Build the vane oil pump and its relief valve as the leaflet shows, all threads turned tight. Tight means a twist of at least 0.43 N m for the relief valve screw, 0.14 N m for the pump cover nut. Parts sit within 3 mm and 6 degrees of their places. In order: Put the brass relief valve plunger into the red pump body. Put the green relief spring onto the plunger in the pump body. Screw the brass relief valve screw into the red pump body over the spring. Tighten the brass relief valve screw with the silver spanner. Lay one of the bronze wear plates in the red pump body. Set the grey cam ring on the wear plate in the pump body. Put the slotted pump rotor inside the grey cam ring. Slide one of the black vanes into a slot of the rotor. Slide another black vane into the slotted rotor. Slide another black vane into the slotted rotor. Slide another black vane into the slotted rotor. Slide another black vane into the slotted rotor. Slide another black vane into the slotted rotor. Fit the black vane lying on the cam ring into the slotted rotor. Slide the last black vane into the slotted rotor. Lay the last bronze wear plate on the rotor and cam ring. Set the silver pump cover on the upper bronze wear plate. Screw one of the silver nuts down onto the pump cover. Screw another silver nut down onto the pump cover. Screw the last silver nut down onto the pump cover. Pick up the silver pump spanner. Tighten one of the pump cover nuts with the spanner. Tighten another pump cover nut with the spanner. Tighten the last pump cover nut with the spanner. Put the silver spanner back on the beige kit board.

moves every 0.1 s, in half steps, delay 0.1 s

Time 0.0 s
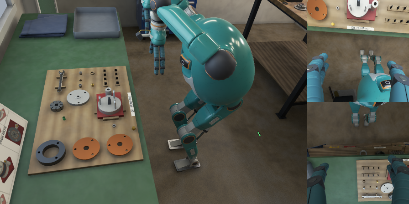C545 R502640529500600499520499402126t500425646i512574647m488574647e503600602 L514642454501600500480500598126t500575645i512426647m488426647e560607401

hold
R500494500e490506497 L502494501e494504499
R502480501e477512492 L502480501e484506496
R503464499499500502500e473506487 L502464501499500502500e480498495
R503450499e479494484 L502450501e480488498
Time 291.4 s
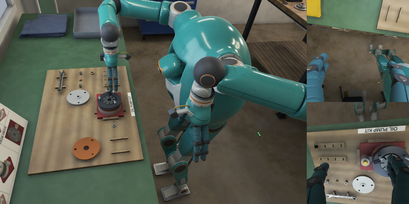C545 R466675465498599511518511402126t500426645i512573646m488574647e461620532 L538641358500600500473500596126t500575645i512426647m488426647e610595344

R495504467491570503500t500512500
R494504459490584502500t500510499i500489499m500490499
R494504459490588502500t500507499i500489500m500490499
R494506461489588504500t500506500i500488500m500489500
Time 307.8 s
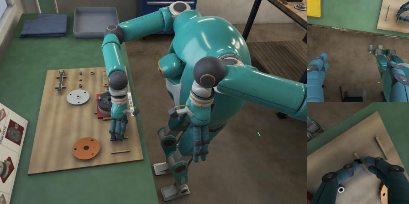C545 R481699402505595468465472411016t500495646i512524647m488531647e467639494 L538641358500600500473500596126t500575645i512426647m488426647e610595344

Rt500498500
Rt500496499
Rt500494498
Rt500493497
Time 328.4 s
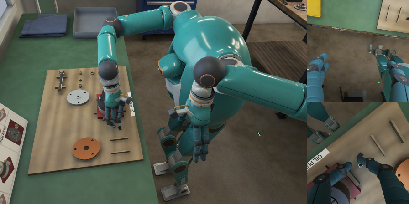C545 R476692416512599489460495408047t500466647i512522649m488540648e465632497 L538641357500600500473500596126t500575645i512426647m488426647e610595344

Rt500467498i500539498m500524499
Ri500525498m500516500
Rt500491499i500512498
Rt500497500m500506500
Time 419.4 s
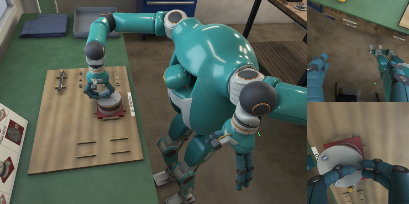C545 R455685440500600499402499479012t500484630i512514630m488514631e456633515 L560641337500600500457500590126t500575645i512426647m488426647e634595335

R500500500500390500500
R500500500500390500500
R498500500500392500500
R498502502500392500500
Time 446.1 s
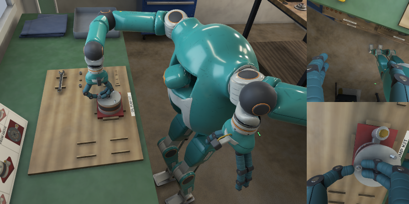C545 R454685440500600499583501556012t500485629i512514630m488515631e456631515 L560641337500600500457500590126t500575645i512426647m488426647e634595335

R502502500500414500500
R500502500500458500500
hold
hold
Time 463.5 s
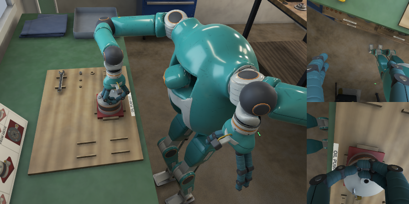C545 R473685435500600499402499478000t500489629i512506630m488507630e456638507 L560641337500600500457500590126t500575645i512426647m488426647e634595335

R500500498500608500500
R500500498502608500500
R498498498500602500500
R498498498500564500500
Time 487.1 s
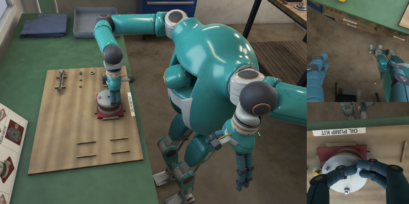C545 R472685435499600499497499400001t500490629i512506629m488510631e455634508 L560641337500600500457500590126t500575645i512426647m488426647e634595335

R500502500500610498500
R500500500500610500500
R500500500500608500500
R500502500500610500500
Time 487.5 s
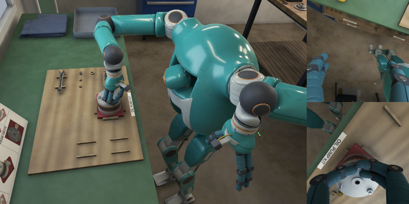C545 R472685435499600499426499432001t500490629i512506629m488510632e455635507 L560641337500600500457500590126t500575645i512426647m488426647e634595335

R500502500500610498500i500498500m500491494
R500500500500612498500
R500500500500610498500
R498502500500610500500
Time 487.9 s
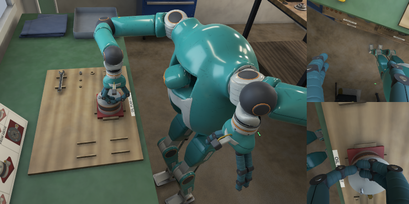C545 R472685435500600499400500506001t500489629i512506630m488510631e456637507 L560641337500600500457500590126t500575645i512426647m488426647e634595335

R498502500500610500500
R500500500500602500500e500502498
R500500500500564500500
hold
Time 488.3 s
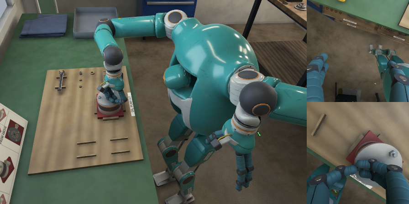C545 R472685434499600499426500567001t500489629i512505630m488509631e456638506 L560641337500600500457500590126t500575645i512426647m488426647e634595335

R500500500500504500500
hold
Rt500504498i500499500m500493495
Rt500501499m500498498
Rt500499500i500501500m500501500
Rt500498500i500502500m500502500
Rt500496500i500504500m500504500
Rt500495500i500505500m500505500
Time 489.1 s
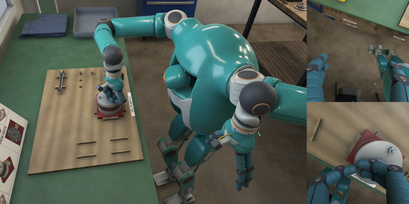C545 R472685434499600499427500569004t500487629i512507629m488511631e456638506 L560641337500600500457500590126t500575645i512426647m488426647e634595335

Ri500509501
Rt500499500i500507501
Ri500504501
Rm500500499
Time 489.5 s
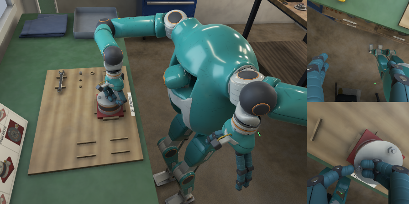C545 R472685434499600499427500569013t500484629i512514630m488515631e456638506 L560641337500600500457500590126t500575645i512426647m488426647e634595335

R500500500500492500500
R500500502500456500500
R499498504500416498500
R498498502500396500500
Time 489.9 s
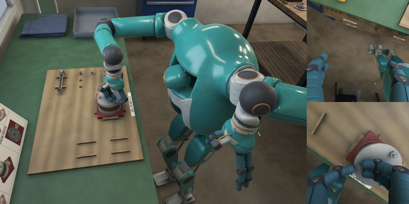C545 R472685435500600499410501543012t500485629i512514631m488514630e456638507 L560641337500600500457500590126t500575645i512426647m488426647e634595335

R500498502500390500500
R500500502500388500500
R500500502500390500500
R498502502500392500500
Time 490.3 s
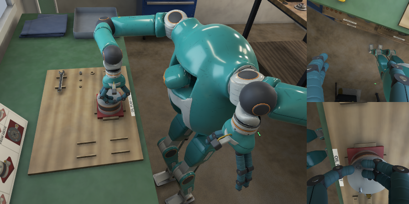C545 R472685435500600499407500464012t500485629i512514631m488514630e455636507 L560641337500600500457500590126t500575645i512426647m488426647e634595335

R498500502498392500500
R498500500498390500500e499488504
R500500500500390502500
R498500500500390502500
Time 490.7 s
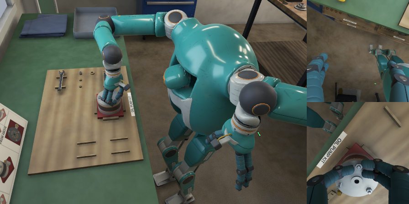C545 R472685435500600499461499408012t500485629i512514631m488514630e455634508 L560641337500600500457500590126t500575645i512426647m488426647e634595335

R498500500500390500500
R498500500500390500500
R498500500500390500500
R498500500498390500500
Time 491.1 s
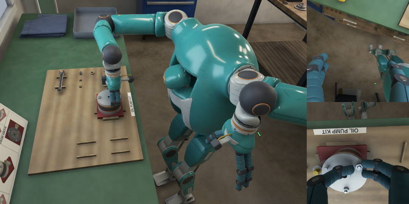C545 R472685435500600499539499408012t500485629i512514631m488514630e455634508 L560641337500600500457500590126t500575645i512426647m488426647e634595335

R500500500498392500500
R500500498500392500500
R500500498500390502500e499488496
R500500498500390502500
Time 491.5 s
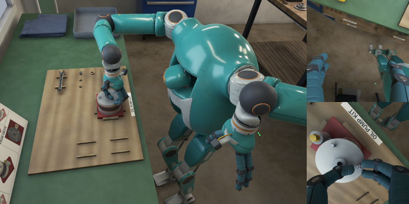C545 R471685435500600499593499464012t500485629i512514631m488514630e455633508 L560641337500600500457500590126t500575645i512426647m488426647e634595335

R500500498500390500500
R500500498500390500500
R500500498498390500500
R500500500498390500500
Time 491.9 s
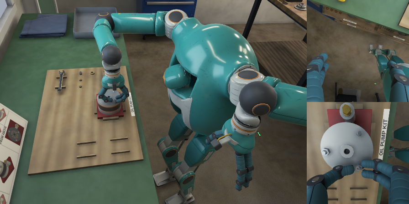C545 R471685435500600499591500542012t500485629i512514631m488514630e455632508 L560641337500600500457500590126t500575645i512426647m488426647e634595335

R502502500500390500500
R502502500500390502500
R502502498498398502500
R500502500498434500500
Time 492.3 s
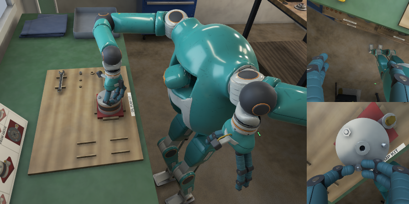C545 R472685435500600499534501594012t500485629i512514631m488514630e455631507 L560641337500600500457500590126t500575645i512426647m488426647e634595335

hold
R500500500
hold
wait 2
Rt500505500i500495500m500495500
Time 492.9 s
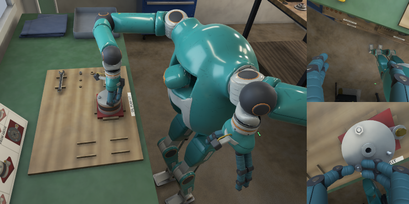C545 R472685435500600499524501597012t500485629i512514631m488514630e455631508 L560641337500600500457500590126t500575645i512426647m488426647e634595335

hold
Ri500495500
Rt500499500i500495500m500495500
Ri500495500m500499500
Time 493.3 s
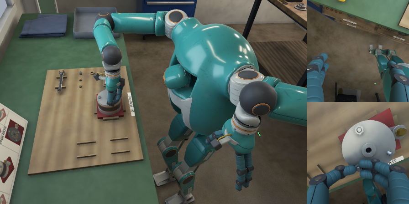C545 R472685434500600499524501597004t500488630i512509631m488510631e455631508 L560641337500600500457500590126t500575645i512426647m488426647e634595335

Ri500495500m500501500
Rt500503499i500500499m500499499
Rt500505497i500499498m500496498
Rt500506497i500499498
Rt500503499i500500499m500496499
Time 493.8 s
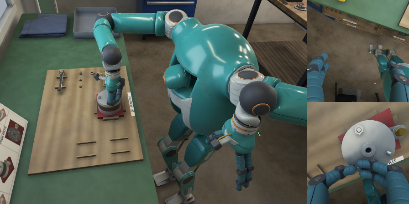C545 R472685434500600499524501597002t500489629i512506629m488510631e455631508 L560641337500600500457500590126t500575645i512426647m488426647e634595335

R500500500502524500500m500496498
R498500500502566500500t500503499i500499500e500494498
R498502500500596500500t500504498m500495497
R498502500500606502500
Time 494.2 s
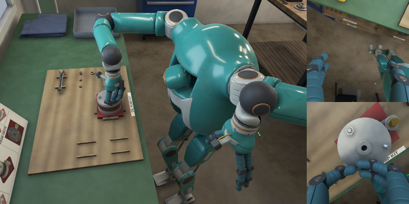C545 R472685434500600499560501580001t500489629i512505629m488510631e455631507 L560641337500600500457500590126t500575645i512426647m488426647e634595335

R498502502500608500500t500504498i500498499m500494497
R498502502500608500500t500505498
R498502502500608500500t500505497m500493496
R498502502500608500500i500498499
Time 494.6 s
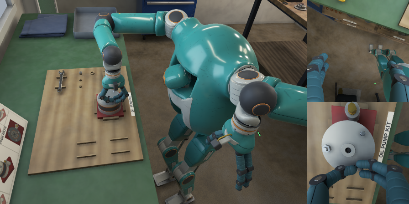C545 R471685435499600499599501513001t500489629i512505629m488510631e455632508 L560641337500600500457500590126t500575645i512426647m488426647e634595335

R498502502500608498500
R498500502500610498500
R498500502500610500500
R500500502500608500500
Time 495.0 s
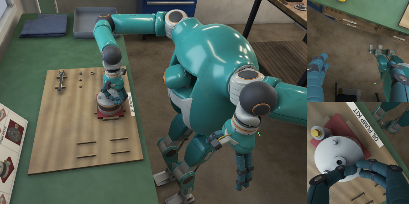C545 R472685435500600499579500438001t500490629i512505629m488510631e455634508 L560641337500600500457500590126t500575645i512426647m488426647e634595335

R500500502500608500500e500500502
R500500502500608500500
R500500502500608500500
R500500502500608500500
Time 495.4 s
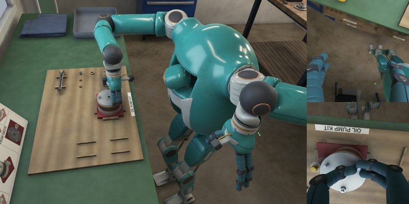C545 R472685435499600499511499401001t500490629i512505629m488510631e455634508 L560641337500600500457500590126t500575645i512426647m488426647e634595335

R500500500500608498500
R500500500500610498500
R500500500500608500500
R500500500500608500500
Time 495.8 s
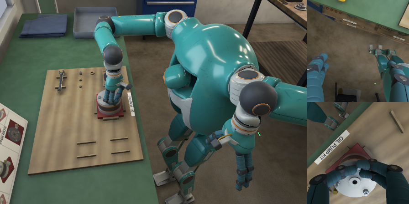C545 R472685435500600499436499423001t500490629i512505629m488510631e456636507 L560641337500600500457500590126t500575645i512426647m488426647e634595335

R500500500500606500500
R500500500500608498500e500502500
R500500500500608498500
R498500500500610500500
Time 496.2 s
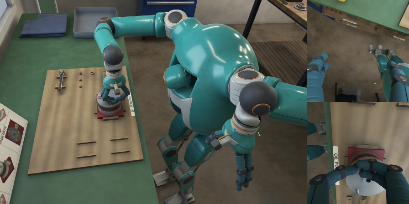C545 R473685435500600499400500490001t500490629i512505629m488510631e456637507 L560641337500600500457500590126t500575645i512426647m488426647e634595335

R498500500500610500500
R498500500500610500500t500504498
R498500500500584500500
R500500500500540500500
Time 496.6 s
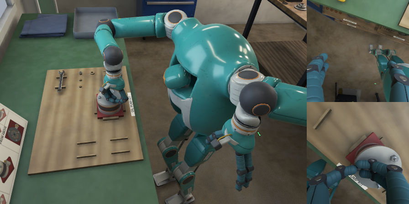C545 R472685434500600499420500560001t500489629i512505629m488509631e456639506 L560641337500600500457500590126t500575645i512426647m488426647e634595335

hold
Rt500503499
R500500502500500500500t500502499i500499499m500494496
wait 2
Rt500501500m500497498
Rt500501500i500500501m500500501
Rt500498500i500502500m500502500
Rt500497500i500503500m500503500
Rt500495500i500505500m500505500
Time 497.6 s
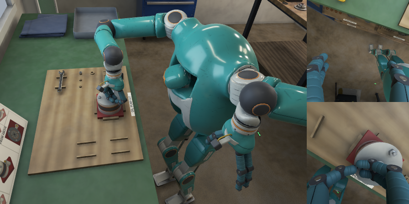C545 R472685434499600499423500564003t500488629i512505629m488511631e456639506 L560641337500600500457500590126t500575645i512426647m488426647e634595335

Rt500497500i500505500
Ri500505501m500503500
Ri500505501
Ri500504501
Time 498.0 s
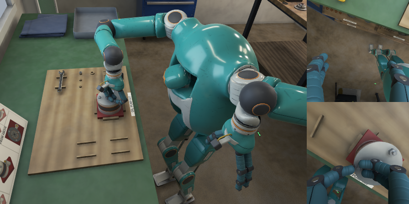C545 R472685435499600499423500564010t500485629i512511629m488515631e456639506 L560641337500600500457500590126t500575645i512426647m488426647e634595335

Ri500503501
R500498500500480500500i500502501
R498498502500442500500
R498498502500416500500t500500501
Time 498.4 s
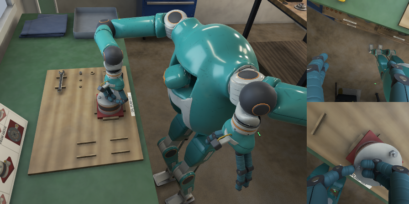C545 R472685435500600499412500548012t500485629i512514630m488515631e456639507 L560641337500600500457500590126t500575645i512426647m488426647e634595335

R500498502500408500500i500501500
R500500500500406500500
R498500500500404500500
R498500502500404500500
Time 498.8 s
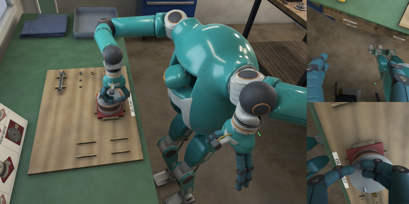C545 R472685435500600499402500481012t500485630i512514630m488515631e456638507 L560641337500600500457500590126t500575645i512426647m488426647e634595335

R500500502498406500500
R500500500498406500500
R498500500500406500500e498486502
R498500500500404500500
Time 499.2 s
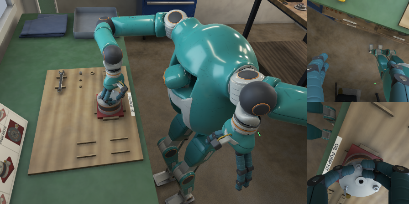C545 R472685435500600499437499422013t500485630i512514630m488515631e456636508 L560641337500600500457500590126t500575645i512426647m488426647e634595335

R500502500500404500500
R500502502500426502500
R498500500500462502500
R498500500
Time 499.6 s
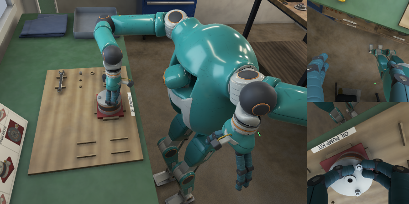C545 R472685435500600499483499401013t500485630i512514630m488515631e455635508 L560641337500600500457500590126t500575645i512426647m488426647e634595335

hold
hold
Rt500505499i500495500m500494499
hold
Rt500505500
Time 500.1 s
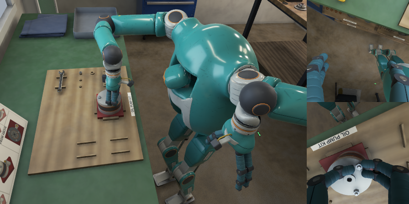C545 R472685435500600499484499401006t500488629i512512631m488511631e455635508 L560641337500600500457500590126t500575645i512426647m488426647e634595335

Rt500503500i500495500m500495500
Rt500498500i500495499m500495500
Rt500498500i500494499
Ri500494499m500497500
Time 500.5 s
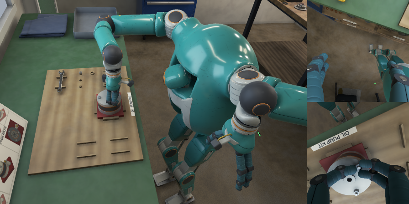C545 R472685435500600499484499401002t500488629i512509631m488506631e455635508 L560641337500600500457500590126t500575645i512426647m488426647e634595335

Rt500502499i500498498m500499499
Rt500505497i500496497m500498498
Rt500506497m500497498
R500502502500520500500t500504499i500496498m500498499
R500500502500558500500
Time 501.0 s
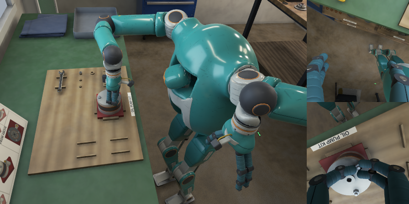C545 R472685435500600499482499402000t500489629i512509631m488504629e455635508 L560641337500600500457500590126t500575645i512426647m488426647e634595335

R500500500502584498500t500504498i500495497
R500502500502592498500t500505498i500494497m500498500
R500502498500592500500
R500502498500594500500t500506497i500493497m500498499
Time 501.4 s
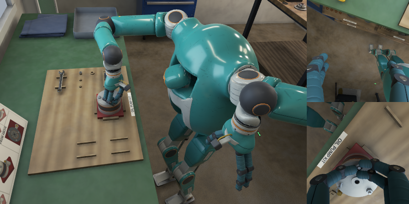C545 R472685435500600500430500429000t500490629i512510631m488503629e456636507 L560641337500600500457500590126t500575645i512426647m488426647e634595335

R500502498500594500500
R498502498500594500500
R498502498500594500500
R498502498500594500500e500500498
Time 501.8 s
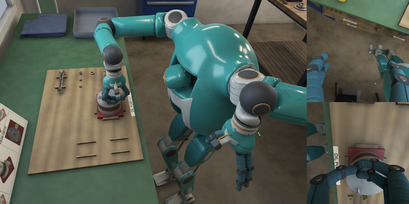C545 R473685435500600499401500490000t500490629i512509632m488503629e456638507 L560641337500600500457500590126t500575645i512426647m488426647e634595335

R498502498500594500500
R498502498500592500500
R498502498500572500500
R496500499500536500500
